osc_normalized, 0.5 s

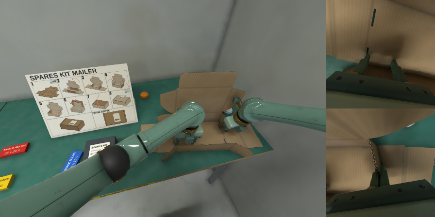R 524 -311 828, 26 7 -96, 27 -96 0, 2. L 448 -99 823, 0 0 -100, 8 -100 0, 60. Base. Head 0 47. Camera 144 0 1380, 68 0 -73, 0 -100 0

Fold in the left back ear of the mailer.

[0.000, 0.000, 0.000, 0.000, 0.000, 0.000, 1.00, -0.164, -0.053, -0.018, 0.004, 0.007, 0.080, -0.09, 0.000, 0.000, 0.000, 0.000, 0.000]
